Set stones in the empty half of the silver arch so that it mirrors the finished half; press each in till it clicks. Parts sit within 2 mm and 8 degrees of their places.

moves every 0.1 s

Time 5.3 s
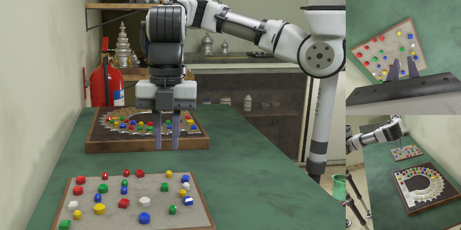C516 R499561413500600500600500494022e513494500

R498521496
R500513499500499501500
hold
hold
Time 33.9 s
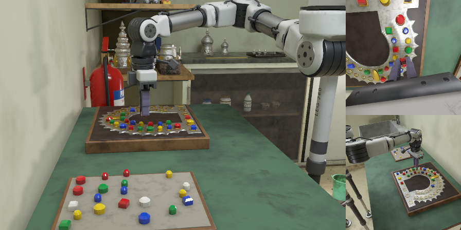C516 R481565496500600499529499404015e558495542

R499501556501505500500e520504508
R499500556501506500500e518504507
R500500556500506500500e516505506
R500500555500505500500e512504504
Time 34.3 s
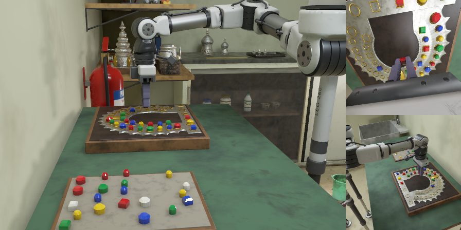C516 R480565520500600499521499402015e566497545

R499501554501505500500e509505503
R499503552501505500500e505507503
R500507543500504500500e504509503
R500510531500503500500e500508502
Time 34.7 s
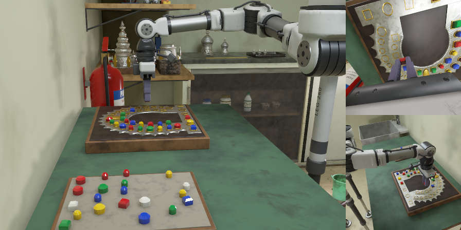C516 R480566542500600499514499401015e568500547

R499511516
R499509505501500500500
hold
R500502499
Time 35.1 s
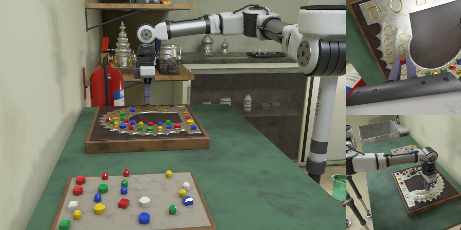C516 R479570546500600500513500401015e568502547

hold
hold
hold
R500504499
R500508499
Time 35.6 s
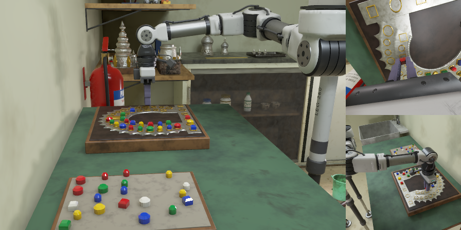C516 R479571546500600500513500401015e568502547

R500510500
R500509500
R500508500
R500507500
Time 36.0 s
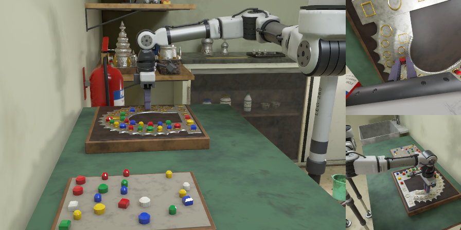C516 R479575546500600500513500401015e568505547

R500507500
R500509499
R500510499
R500511499
hold
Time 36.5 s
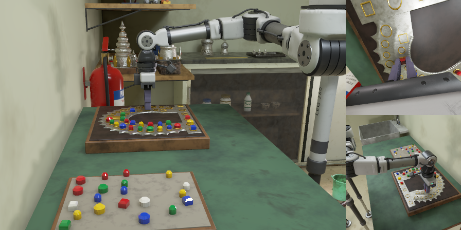C516 R479575546499600500513500401015e568505548

hold
R500506499
R500502499499500500510e499496499
R500501499499500500507e499496499
Re499500500
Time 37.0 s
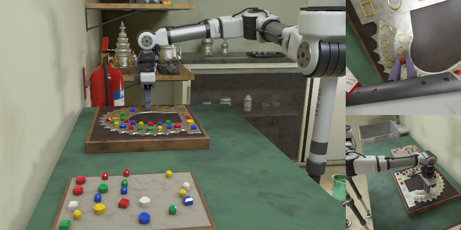C516 R479575546500600500513500401015e568504547

hold
R500501499500500500500
hold
hold
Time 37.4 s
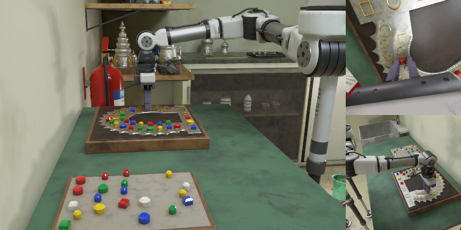C516 R479575546500600500513500401022e568504547

hold
hold
R500492500
R499484497
R497481483
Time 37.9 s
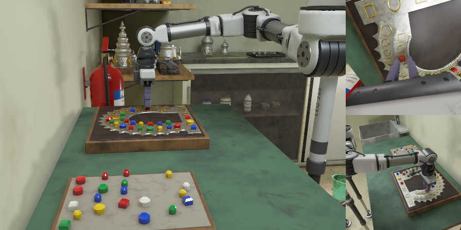C516 R479571545500600500513500401022e568503547

R495483467500501500500
R493490454e489489495
R491496448500501500500e485490494
R491499445500501500500e481493493
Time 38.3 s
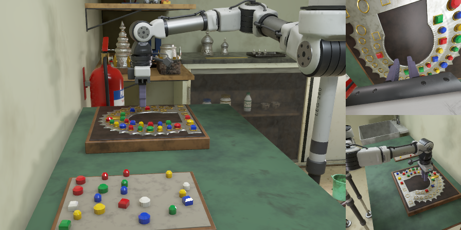C516 R476567525500600500512500401022e564499545

R491500445500502500500e479495492
R491500445e477496491
R491500445499501500500e474496489
R491500445499501500500e473498488
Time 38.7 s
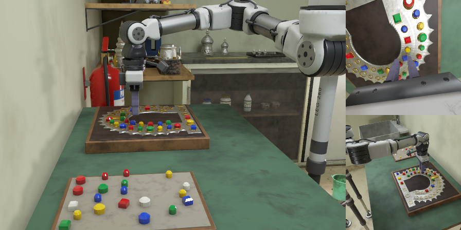C516 R473567501500600500509500400022e554496541

R491500445e470498485
R491500445500501500500e470496483
R492500445500502500500e469497481
R492500446e468500479
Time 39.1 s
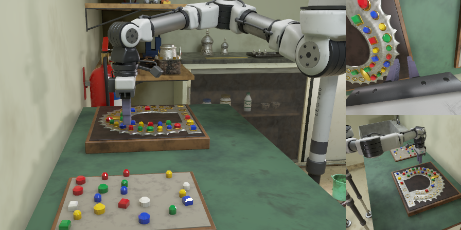C516 R470567477500600500507500400022e541495533

R491500446499501500500e468500477
R491500445499501500500e468499474
R491499445500501501500e468499471
R491500445500501501500e469500469
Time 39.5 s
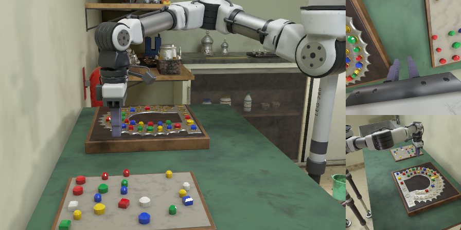C516 R467567454500600500506500400022e528495521

R491500446500501500500e470501467
R491500446500502500500e471503465
R492500445e473503463
R492500445e474504460
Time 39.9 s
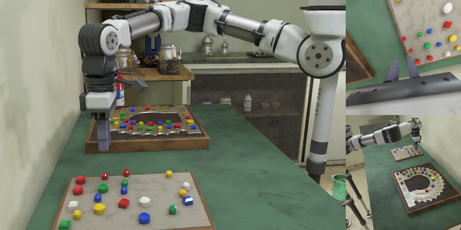C516 R464567430500600500504500400022e516496505

R491500446499501500500e476504458
R491500446e479503457
R491500445500502501500e481504454
R492500445e483506452
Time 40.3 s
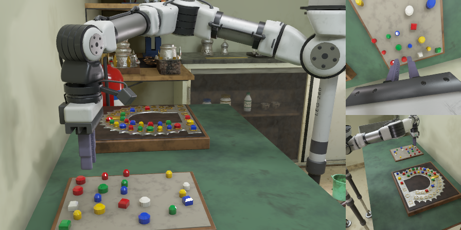C516 R461567407500600500502500400022e507497486

R492501446500501500500e486507451
R491503447500501500500e489509450
R492506449e492510451
R494513461499501501500e495511463
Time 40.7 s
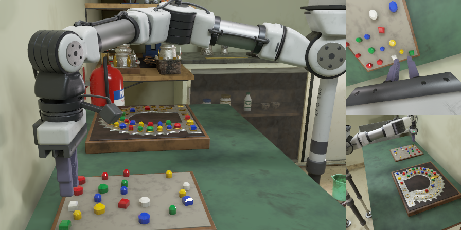C516 R459569384501600500500500400022e503501464

R496518476
R498516490
R499511497500500500500
R500505500
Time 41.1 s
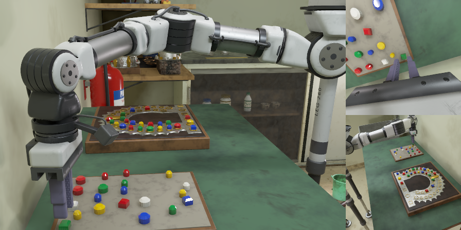C516 R458575380500600500500500400022e502505457

hold
hold
hold
hold
R500507500
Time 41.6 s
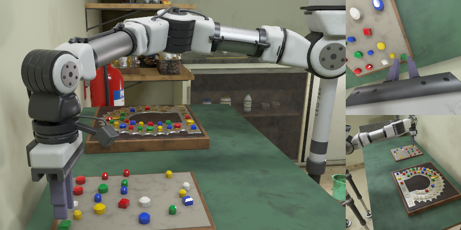C516 R458575380500600500500500400022e502505457

R499514500
R499516500
R500511500
R501507500
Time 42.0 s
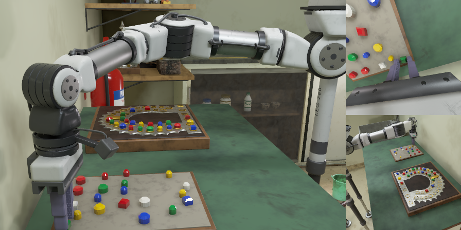C516 R458580380500600500500500400022e502509457

R500504500
hold
hold
R500500500500500500478
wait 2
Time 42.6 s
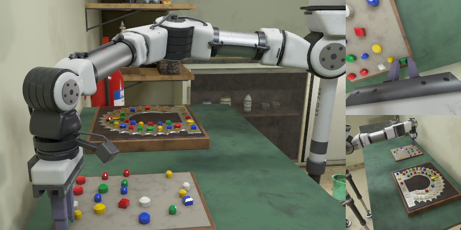C516 R458581380500600500500500400022e501509457

hold
hold
hold
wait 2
R500491500
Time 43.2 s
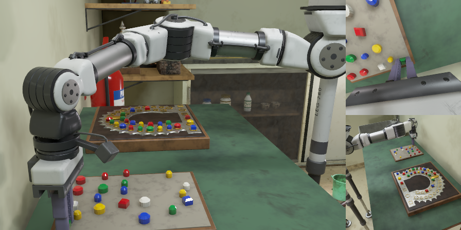C516 R458581380500600500500500400015e501509457

R500481501e502486502
R502469507
R504463516
R508469532500499500500
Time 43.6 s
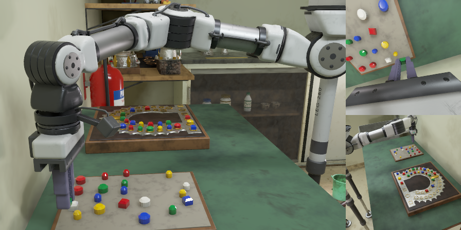C516 R458570383500600500500500400015e502502461

R511481546e509482548
R513491554500499500500e512485553
R514497555500499499500e515490553
R514500555500498499500e517494551
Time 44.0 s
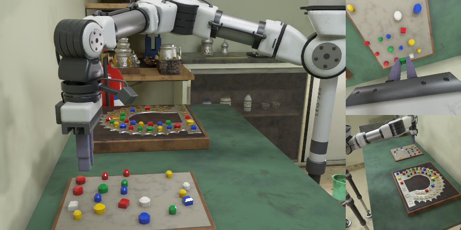C516 R463564405499600500501500400015e506496483

R513501556e520494549
R513500556e524495549
R514500556500499499500e526496546
R514500555500498499500e528497543
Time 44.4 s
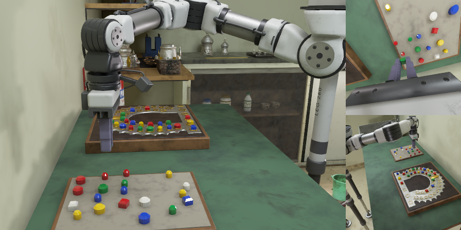C516 R468564429499600499503499400015e516494504

R514500555e531497541
R514500555501499500500e532499538
R513500555501499500500e535498536
R513500555500498499500e536498533
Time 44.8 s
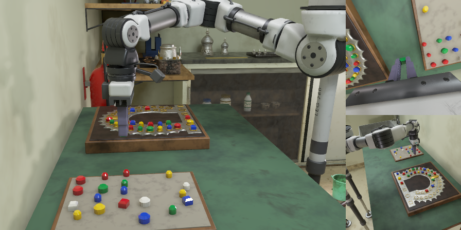C516 R473565453499600500505500400015e529493522

R513500556e538501532
R514500556500499500500e539501529
R514501555501499500500e538502525
R514500555e539501522
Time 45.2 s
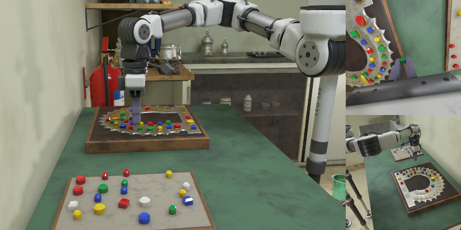C516 R479565477500600500507500400015e545493535

R513500555500499500500e538502519
R513500556500498500500e538502517
R513501556e536503514
R514501555e535504512
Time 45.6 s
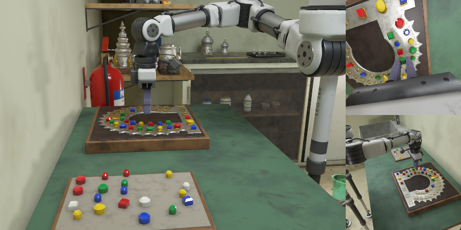C516 R484565501499600500509500400015e562494543

R514500555500499499500e533504510
R514499555e530504508
R513500555501499500500e527504506
R513502555501498500500e525505505
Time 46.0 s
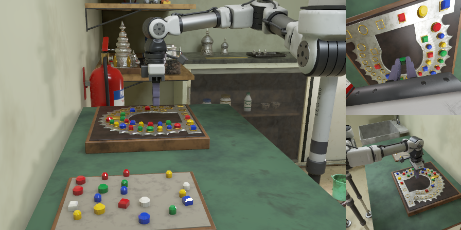C516 R489565524500600500511500401015e575496547

R513503553e521506504
R511506543e515507503
R508510531e508506502
R504511517e505507502
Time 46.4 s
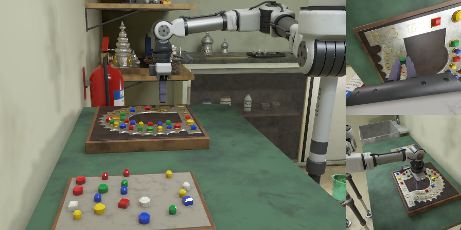C516 R493567543500600500512500401015e582499549

R501509505500499500500e501505501
R500506500
hold
hold
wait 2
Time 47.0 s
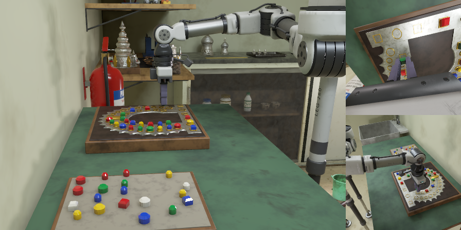C516 R493570545500600500513500401015e582501549

R499504500
R499508500
R500510500
R500509500
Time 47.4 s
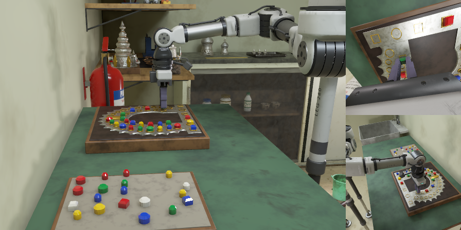C516 R493573545500600500513500401015e581502550

R500508500
R500507500
R500506500
R500508500
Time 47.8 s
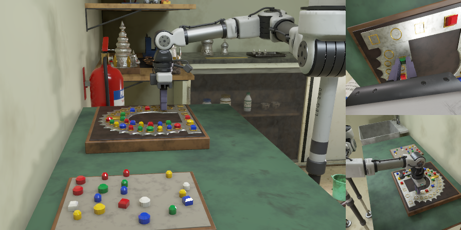C516 R493575545500600500513500401015e581504550

R500509500
R500510500
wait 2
R499505500
R499502500500500500510
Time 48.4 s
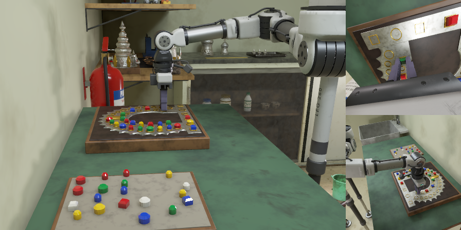C516 R493575545500600500513500401015e581504550

R499501500500500500507
hold
hold
hold
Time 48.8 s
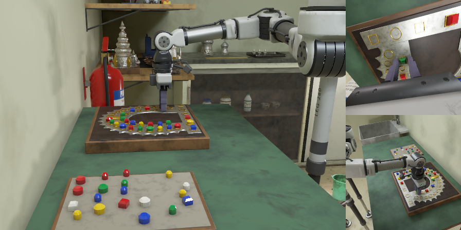C516 R493575545500600500513500401022e581504550

hold
hold
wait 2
R501492500
R500484497e500488498
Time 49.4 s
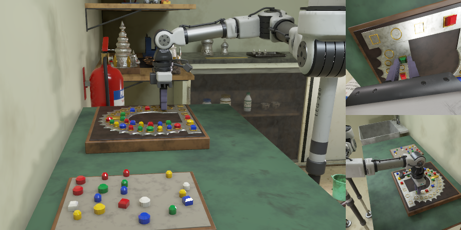C516 R493573545500600500513500401022e582504550

R497481485500499500500
R494483469500497500500
R492489457500495500500
R491495450500495500500e484493497
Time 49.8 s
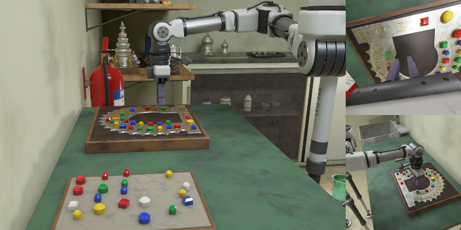C516 R491567530500600500518500402022e579499549

R491499447500494500500e480493496
R491500446500494500500e476495495
R491500447499494500500e474497494
R490500447499494500500e472497493
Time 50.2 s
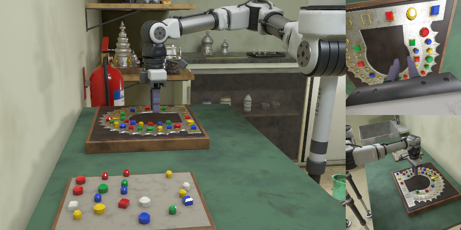C516 R488567508500600500526500404022e569497546

R490500447499494500500e469498491
R490500446500494500500e466499489
R491500447500494500500e465499487
R491500447500494500500e464499485
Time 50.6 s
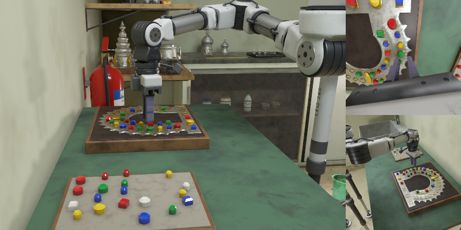C516 R484567485500600500535500406022e555496541

R491500447499495500500e463499482
R490500447499495500500e463501480
R490500447500494500500e462499476
R491500447500494500500e463499474
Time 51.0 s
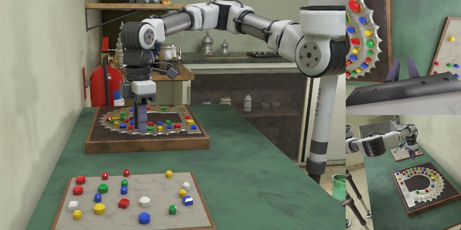C516 R481567462500600500542500409022e539495531

R491500447500494500500e464500472
R491501447500494500500e464503469
R491503448500494501500e466503467
R491506452499495501500e470505468
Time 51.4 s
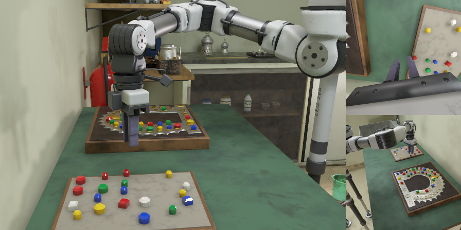C516 R478568439500600500550500413022e524496517

R493512464499496500500
R496517478
R499516490500499500500
R500511497
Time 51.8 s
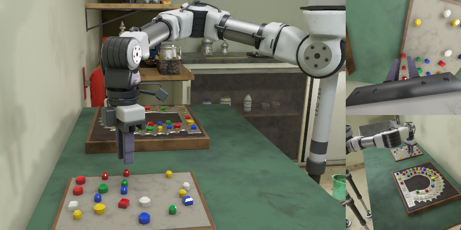C516 R476574431500600500553500415022e517500509

hold
hold
hold
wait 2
R499508500
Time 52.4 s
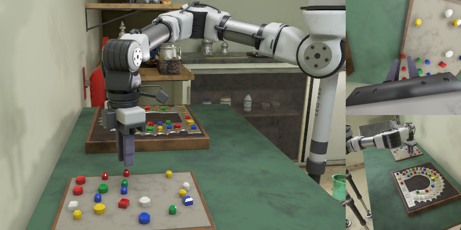C516 R476575431500600500553500415022e517501509

R499515501
R500516501
R501512500
R501507500e499501499
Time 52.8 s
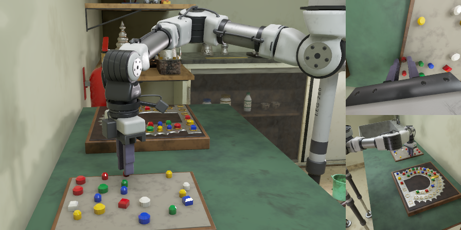C516 R476580431500600500553500415022e516504509

R500504500e500499500
Re500500500
hold
R499500500500500500478
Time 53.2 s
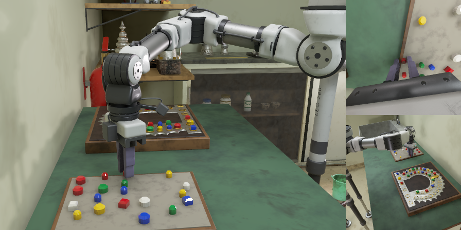C516 R476581431500600500553500415022e516504509

hold
R500500500
hold
hold
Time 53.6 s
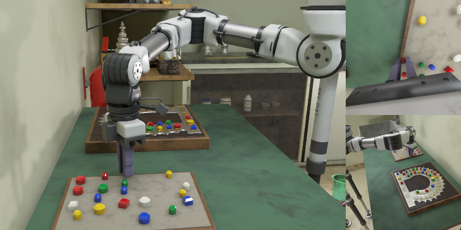C516 R476582431500600500553500415014e516504509

hold
hold
hold
R500492500
R500482501
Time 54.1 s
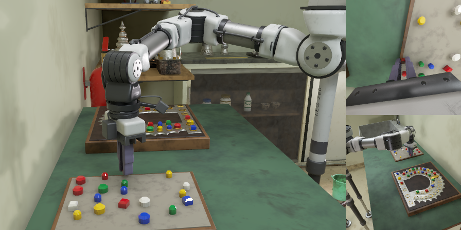C516 R476579431500600500553500415013e516504509

R499470506500499500500e507483505
R499464515500497500500e512481510
R497468531500496500500e520484520
R495479545500495500500e525492527
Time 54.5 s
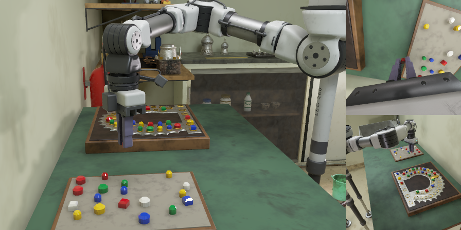C516 R475566440500600500556500417013e521497514

R494490552500495500500e527498529
R494498555500495500500e528501528
R494500556501495500500
R494500556501495499500
